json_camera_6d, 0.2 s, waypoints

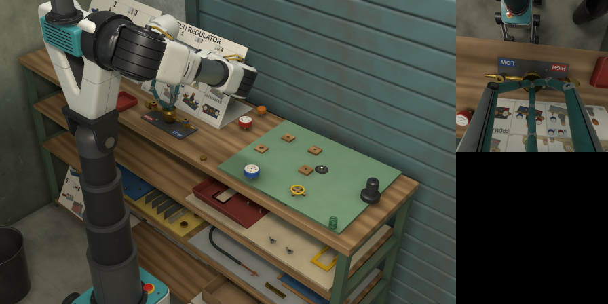R -208 -163 2003, -1 81 58, -39 -54 75, 7, tips 0 -9 199, 9 5 199, -9 5 199. Base. Camera 1971, 1 -81 -59
{"arm": {"position": [-0.208, -0.163, 2.003], "rotation": [-0.921, 0.223, -0.321, -0.391, -0.541, 0.745], "gripper": 0.007, "thumb": [0.000, -0.009, 0.199], "index": [0.009, 0.005, 0.199], "middle": [-0.009, 0.005, 0.199]}, "base": [0.000, 0.000, 0.000]}

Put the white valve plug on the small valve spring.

{"arm": {"position": [-0.208, -0.161, 2.004], "rotation": [-0.920, 0.224, -0.320, -0.391, -0.541, 0.745], "gripper": 0.000, "thumb": [0.000, 0.000, 0.196], "index": [-0.004, -0.003, 0.193], "middle": [0.005, -0.002, 0.193]}, "base": [0.000, 0.000, 0.000]}
